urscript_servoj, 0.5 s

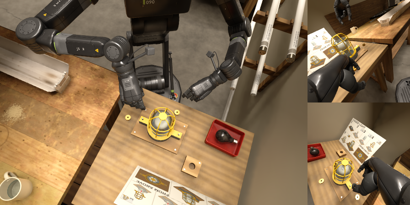R joints 76 52 -74 122 53 -73 80, 460 -130 216, 2 29 -96, 100 -6 1, 25, tips 15 19 124, 15 75 126, 7 44 74, -10 40 66, -21 39 60. L joints 20 36 -29 107 77 -67 -26, 383 98 55, -13 -30 -95, -48 86 -21, 24, tips 15 -19 124, 16 -74 125, 6 -43 74, -10 -40 66, -21 -39 60. Torso joints 391. Base. Camera 789 -173 947, -39 10 -91, 16 99 4
servoj([1.3300, 0.9001, -1.2978, 2.1315, 0.9286, -1.2735, 1.4038]) # right
rq_move(189) # right
set_thumb([0.015, 0.019, 0.124]) # right
set_index([0.015, 0.075, 0.126]) # right
set_middle([0.007, 0.044, 0.074]) # right
set_ring([-0.010, 0.040, 0.066]) # right
set_little([-0.021, 0.039, 0.060]) # right
servoj([0.3424, 0.6271, -0.4989, 1.8680, 1.3354, -1.1634, -0.4557]) # left
rq_move(190) # left
set_thumb([0.015, -0.019, 0.124]) # left
set_index([0.016, -0.074, 0.125]) # left
set_middle([0.006, -0.043, 0.074]) # left
set_ring([-0.010, -0.040, 0.066]) # left
set_little([-0.021, -0.039, 0.060]) # left
set_torso([0.391])
set_base([0.000, 0.000, 0.0000])

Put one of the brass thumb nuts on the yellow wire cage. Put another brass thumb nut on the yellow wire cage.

servoj([1.1700, 1.0308, -1.3658, 2.2568, 0.6506, -1.3262, 1.7623]) # right
set_thumb([0.015, 0.018, 0.124]) # right
set_index([0.015, 0.075, 0.125]) # right
set_ring([-0.010, 0.041, 0.066]) # right
servoj([0.4780, 0.5252, -0.5771, 1.7478, 1.2159, -1.2282, -0.2774]) # left
set_thumb([0.015, -0.020, 0.124]) # left
set_index([0.016, -0.073, 0.125]) # left
set_middle([0.006, -0.044, 0.074]) # left
set_little([-0.021, -0.039, 0.059]) # left
set_base([0.000, 0.000, -0.0002])
